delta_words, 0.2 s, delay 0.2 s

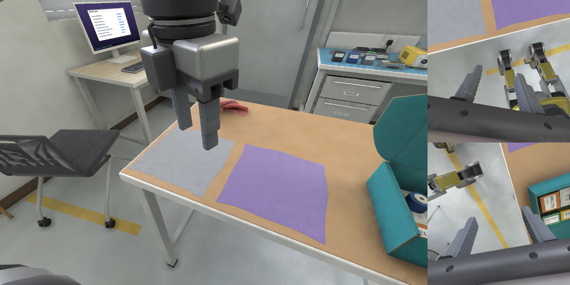R 285 191 73, -1 100 -1, 50 1 87, 69. L -25 150 215, 4 100 3, 65 0 -76, 51. Base. Head 24 39. Camera 402, 0 63 78, 100 0 0

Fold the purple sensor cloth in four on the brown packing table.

R right 0 tipaway 0 L right 1 tipaway 0 B500500564 E499500
